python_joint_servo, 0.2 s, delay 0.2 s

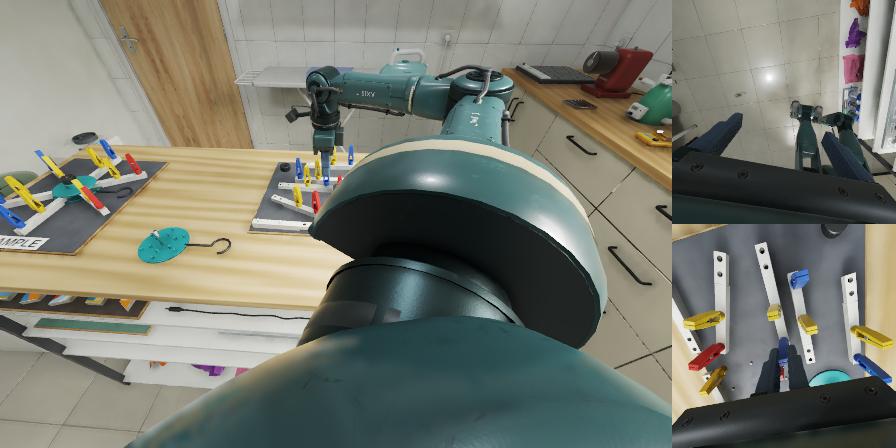R joints 71 95 -75 88 -89 85 -28, 340 -595 82, 2 -1 -100, 36 -93 1, 11. L joints 126 85 -110 135 -77 99 -129, 291 321 165, 0 0 -100, 0 -100 0, 110. Torso joints 406. Base. Head -65 45. Camera 63 -72 457, 31 -64 -70, -90 -43 0
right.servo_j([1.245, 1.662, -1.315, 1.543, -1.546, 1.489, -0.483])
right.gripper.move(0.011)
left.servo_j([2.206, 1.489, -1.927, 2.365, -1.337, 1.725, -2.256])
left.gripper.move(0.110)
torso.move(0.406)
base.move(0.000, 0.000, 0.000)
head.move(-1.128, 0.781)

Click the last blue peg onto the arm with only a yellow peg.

right.servo_j([1.209, 1.647, -1.352, 1.523, -1.538, 1.423, -0.492])
right.gripper.move(0.000)
left.servo_j([2.206, 1.474, -1.926, 2.360, -1.331, 1.723, -2.247])
torso.move(0.405)
